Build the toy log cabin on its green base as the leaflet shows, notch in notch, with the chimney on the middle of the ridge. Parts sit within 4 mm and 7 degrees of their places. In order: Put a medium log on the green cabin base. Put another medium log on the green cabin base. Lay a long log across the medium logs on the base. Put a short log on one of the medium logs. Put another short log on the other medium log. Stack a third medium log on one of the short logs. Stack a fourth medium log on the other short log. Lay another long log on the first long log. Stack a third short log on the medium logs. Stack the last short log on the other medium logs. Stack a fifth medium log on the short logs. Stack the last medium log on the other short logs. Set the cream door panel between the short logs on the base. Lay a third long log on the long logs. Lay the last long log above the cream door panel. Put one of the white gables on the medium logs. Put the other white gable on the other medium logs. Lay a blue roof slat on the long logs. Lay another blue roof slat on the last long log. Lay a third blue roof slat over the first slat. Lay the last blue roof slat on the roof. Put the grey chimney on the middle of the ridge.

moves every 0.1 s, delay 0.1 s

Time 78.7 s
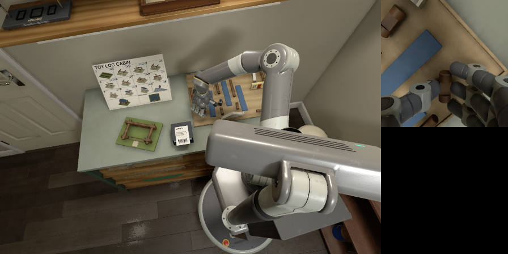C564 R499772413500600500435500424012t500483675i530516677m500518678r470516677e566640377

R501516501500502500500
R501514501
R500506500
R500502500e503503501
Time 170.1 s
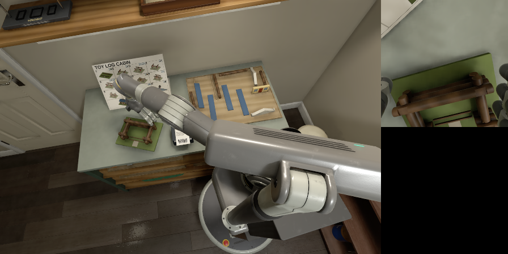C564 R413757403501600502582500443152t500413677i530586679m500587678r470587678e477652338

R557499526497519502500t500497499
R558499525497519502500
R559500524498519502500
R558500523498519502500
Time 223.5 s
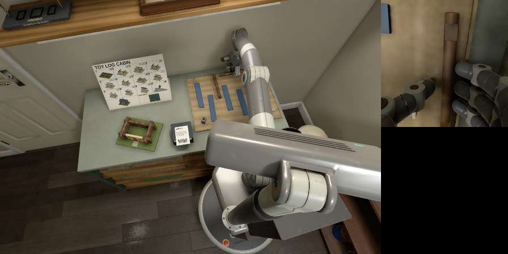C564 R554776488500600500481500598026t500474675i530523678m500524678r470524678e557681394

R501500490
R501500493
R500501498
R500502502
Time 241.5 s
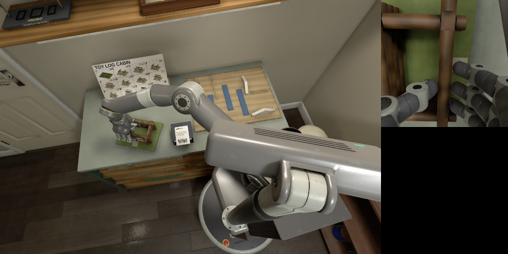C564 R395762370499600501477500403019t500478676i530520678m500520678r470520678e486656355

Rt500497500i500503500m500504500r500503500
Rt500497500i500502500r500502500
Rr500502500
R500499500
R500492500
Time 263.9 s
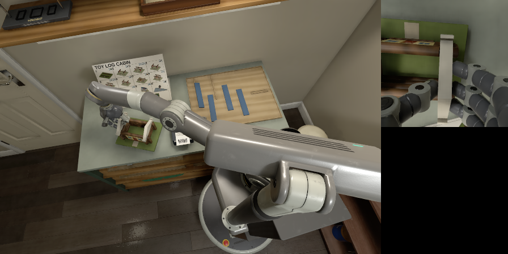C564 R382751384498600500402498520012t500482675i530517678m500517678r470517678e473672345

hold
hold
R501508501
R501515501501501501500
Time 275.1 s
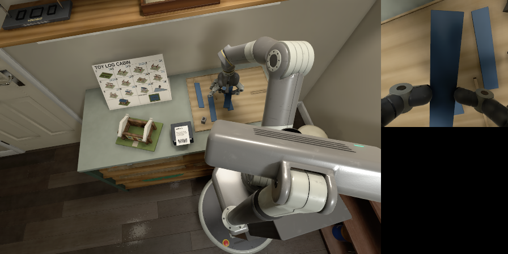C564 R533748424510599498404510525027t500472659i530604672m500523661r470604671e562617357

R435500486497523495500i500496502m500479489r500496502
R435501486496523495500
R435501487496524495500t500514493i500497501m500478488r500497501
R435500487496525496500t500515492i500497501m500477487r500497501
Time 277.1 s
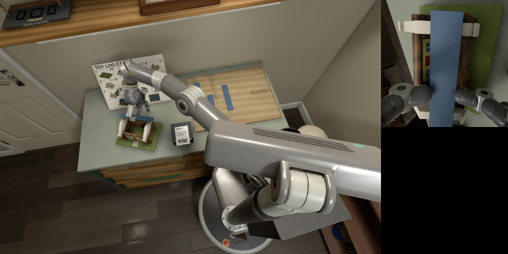C564 R404751393491588454519547586027t500472659i530594676m500522661r470595676e487676365

hold
hold
hold
hold
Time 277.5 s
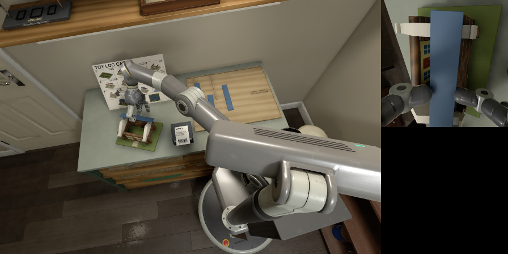C564 R403753393490588454519547586027t500472659i530594676m500522661r470595676e487677365

R500507501501499501500
R499513501
R499512501
R499508501
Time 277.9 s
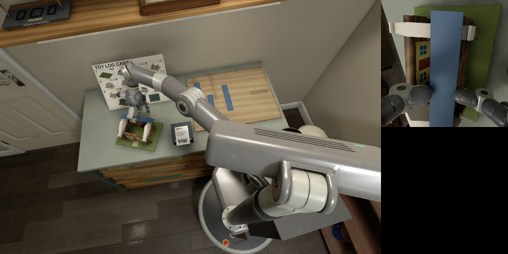C564 R403757393490588454518547586027t500472659i530594676m500522661r470595676e487679365

hold
R501501500
hold
hold
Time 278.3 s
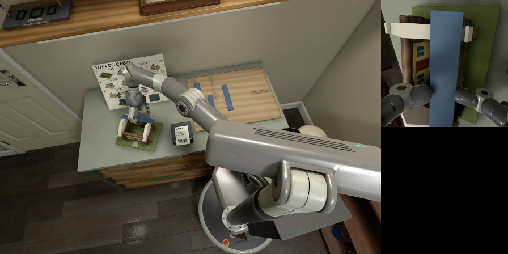C564 R403758394490588454518547586027t500472659i530594676m500522661r470595676e487680365

Rt500512494m500481491
Rt500504498m500493497
Rt500499500m500501500
Rt500498500m500502500
Rt500496500m500504500
Rt500495500m500505500
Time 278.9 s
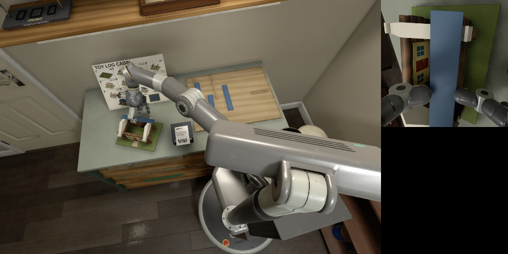C564 R403758394490588454518547586028t500471659i530594676m500523661r470595676e487680365

Rt500490501i500514493m500511500r500514493
Rt500493500i500520489r500520489
Rt500496499i500517490r500517490
Ri500515489m500502499r500515490
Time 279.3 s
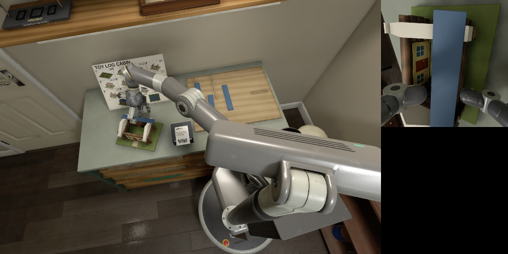C564 R403758393490588454518547586045t500464659i530606671m500532661r470606671e487680365

Ri500512491r500511492
Rr500509493
Ri500506496r500505495
Rr500503497
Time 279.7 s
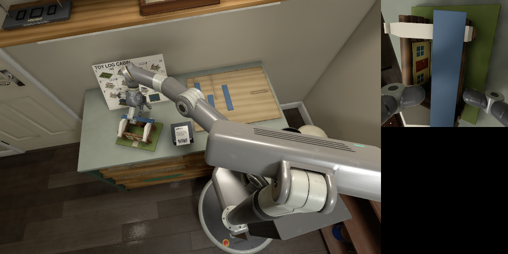C564 R403758394490588454518547586048t500463658i530622659m500534660r470621660e487680365

hold
R501498500t500500501
R507490502500498500500t500502500i500500499m500496499r500499502
R517483506502495500500t500500501i500502498m500499500r500501500
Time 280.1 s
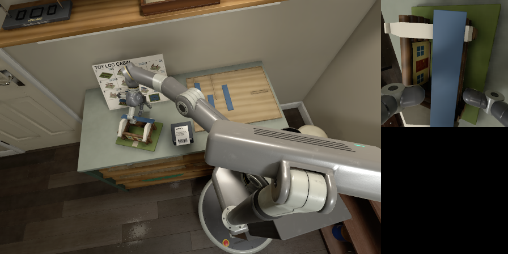C564 R403758393490588454518547586048t500463658i530623659m500534660r470624657e487679365

R536487513505487499500t500502500i500502498m500497499r500499501
R554494517508479499500t500501500m500501501r500500499
R561498520510473500500i500505496r500501499
R562498521512469500500r500505496
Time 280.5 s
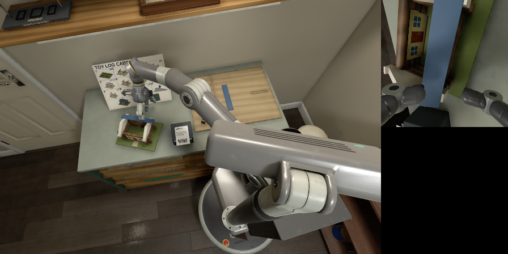C564 R418754399498592460501540592045t500464658i530621660m500532659r470621660e494665367

R560499522513466502500i500503497m500501500r500505496e532458501
R559499524512465504500r500502498
R558499526512465505500
R555499528511465507500r500501499
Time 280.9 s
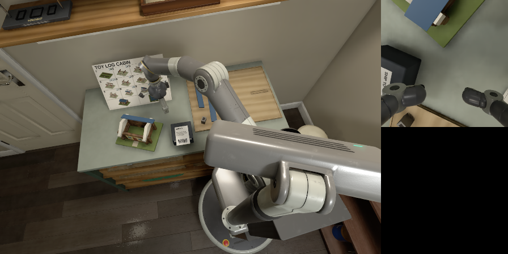C564 R445754410509598480453522586046t500464658i530624657m500533660r470625657e510645368

R552499530510465508500
R552499533509466509500
R550500535507467511500
R548502537505469511500
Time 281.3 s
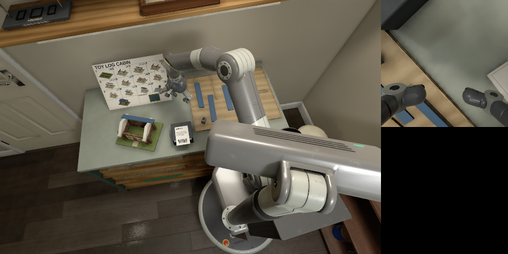C564 R469753425501600499413501550046t500464658i530625657m500534660r470623658e530632368

R548507538503471511500
R546514538501472511500
R538524532501476509500
R527533522500482507500e536537521
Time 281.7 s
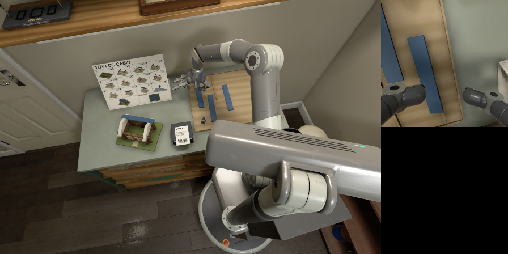C564 R489756442483599500401483505046t500464658i530625657m500534660r470624658e554637376

R514533511500489505500e522532517
R505527505500495503500
R500516500
R500506499
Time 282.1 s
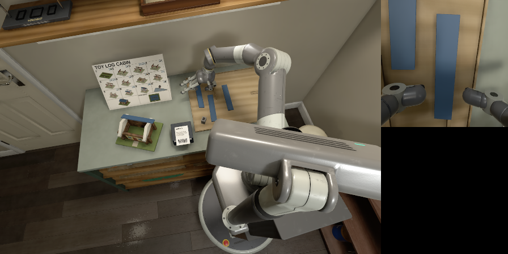C564 R497770448476597496404475486046t500464658i530625657m500534660r470624658e564651384

R500500500501500499500
hold
R500500500500500500500
R499506500
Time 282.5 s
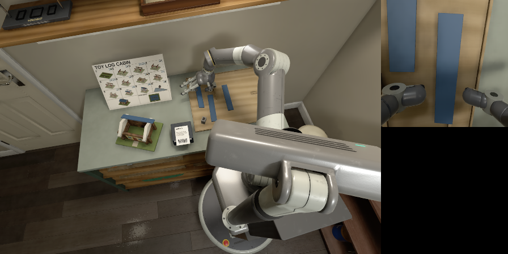C564 R497771448476597496404476485046t500464658i530625657m500534660r470624658e563651384

R497514501
R495519501
R496519501
R497513500
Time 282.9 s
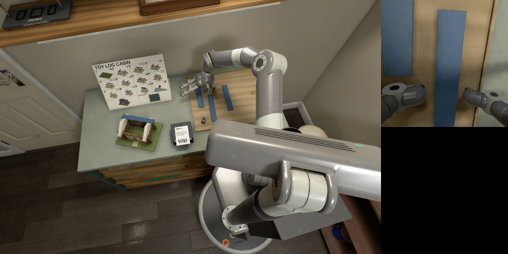C564 R495777448476597496404476485046t500464658i530625657m500534660r470624658e562655386

R498507500m500498500r500501499
R499503500t500508500m500490500
Rt500510500m500488500
Rt500511500m500488500
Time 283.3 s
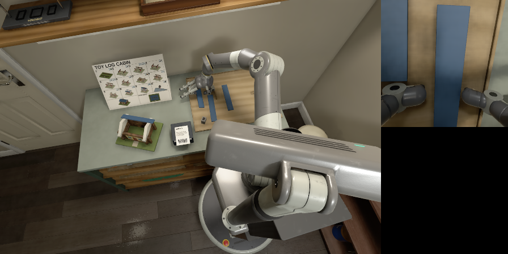C564 R495780449476597496404476485042t500465658i530625657m500531660r470623658e561657387

R499501499t500511500m500502500
R499500499t500503500m500501500
R500499499t500502497i500496503m500488495r500499500
R500494500t500505495i500493506m500478490r500496503
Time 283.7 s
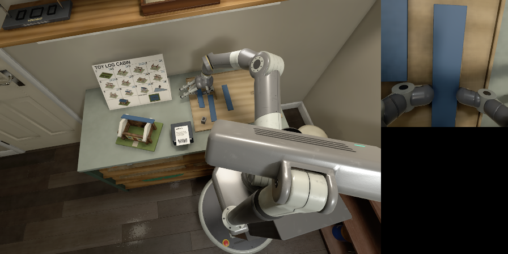C564 R494780449476597496404476485028t500475659i530625657m500526660r470623659e561657387

R500489500t500510492i500492506m500474486r500493506
R500491500t500513492i500492506m500478488r500494505
R500496500t500517491i500492506m500477488r500495504
Ri500492505r500495503
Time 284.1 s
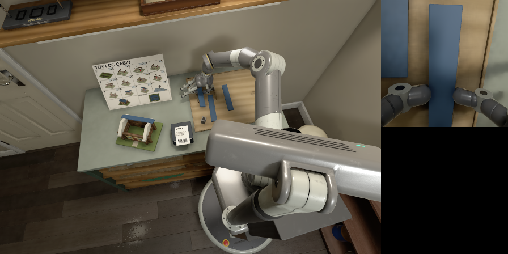C564 R495777448476597496404476485027t500470659i530616663m500521660r470614666e561655386

Ri500492505r500496503
Ri500492505r500498501
R500488500500499500500i500492505
R500472500i500492504
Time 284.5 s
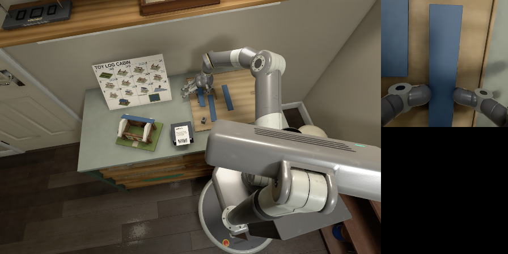C564 R495777449476597496404476485027t500471659i530607670m500521660r470607671e561655386

R499454499501496497500i500491504r500503498
R497442498501492494500
R489438493501490493500
R481440486502488492500
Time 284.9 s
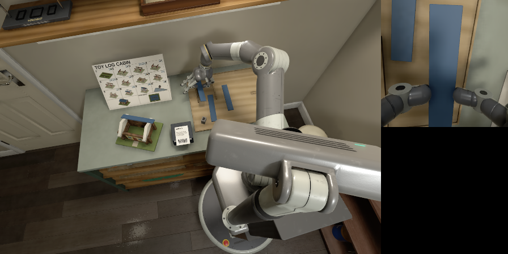C564 R494759448480598496404480478027t500471659i530597675m500521660r470604673e560644381

R471450477502486491500
R459462469503486490500e469479483
R451476463504485490500
R448488460504484490500
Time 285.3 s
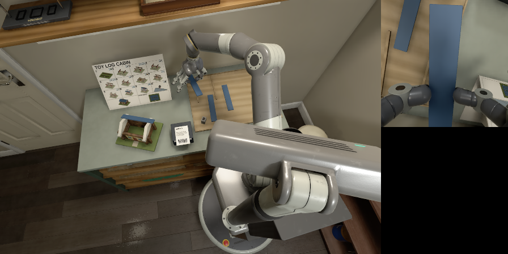C564 R482736438493600498409493459027t500471659i530596675m500521660r470605672e549632372

R447496458505484490500
R447500458506484490500
R447499458507483491500
R448499457508483492500
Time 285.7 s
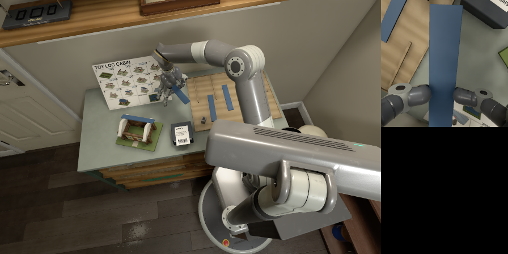C564 R459733420508599507422510438027t500471659i530596675m500521660r470605672e531628365

R449500457509483493500
R448500457509483493500e459506481
R448500458509484493500
R448501458509485494500
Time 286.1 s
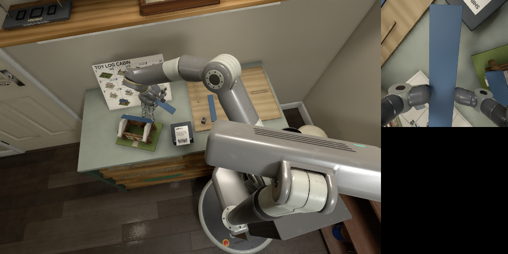C564 R436733401515596523443528422027t500471659i530596675m500521660r470605672e512629356

R449502457509485495500
R449503458509485496500
R451510460508486497500
R453518461508488498500
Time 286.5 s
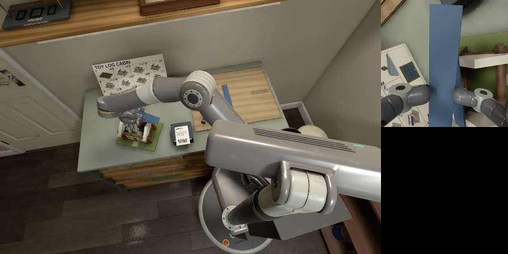C564 R414734382516591539465542416027t500471659i530596675m500521660r470605672e494634344

R463528469507490499500e469526482
R476535480505492499500e478525491
R489534491503495500500
R497528497502498501500t500517490i500499501m500477489
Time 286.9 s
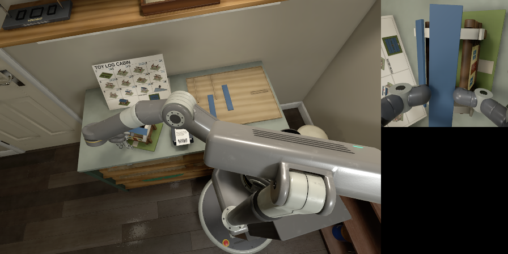C564 R397745368512586550480552417027t500471659i530596675m500521660r470605672e479646335

R500517499
R501506501
hold
Rm500475486
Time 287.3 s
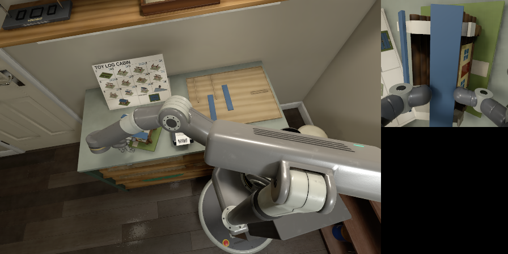C564 R396754367510585552481553418027t500472658i530595676m500522662r470605672e477650335

hold
R500504501495500501500
R499510503490500501500
R500512503491500501500
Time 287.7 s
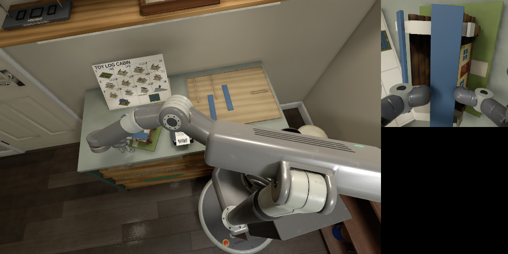C564 R396754367510586550481551416027t500472658i530595676m500522662r470605672e477650336

R500509501
R500504499
hold
Rt500515492m500475484
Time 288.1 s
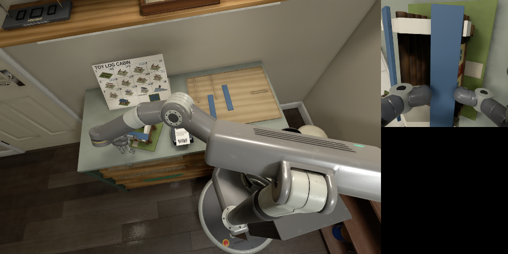C564 R396758367509590543480544412027t500472658i530595676m500522662r470605672e478652340

hold
Rt500513493m500477486
Rt500506497m500489495r500501499
Rt500500499m500500501r500501500
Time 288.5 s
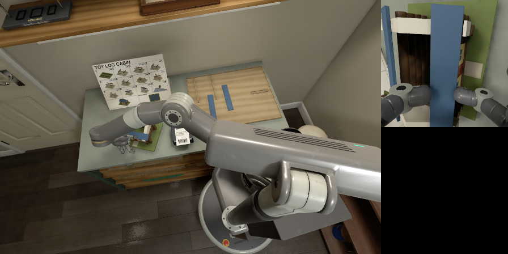C564 R396758367509590543480544412027t500472658i530595676m500522662r470605672e478652340

Rt500498500m500502501r500501500
Rt500497500m500504500
Rt500496500m500505500
Rt500491500i500511494m500512499r500507495
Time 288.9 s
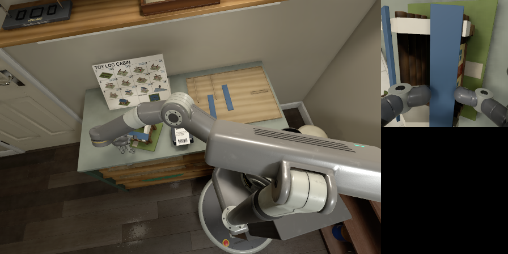C564 R396758368509590543480544412030t500471658i530595676m500524662r470605672e478652340

Rt500493501i500517491m500511499r500512492
Rt500495500i500517490m500507498r500510493
Ri500516490r500514489
Ri500513490r500510492
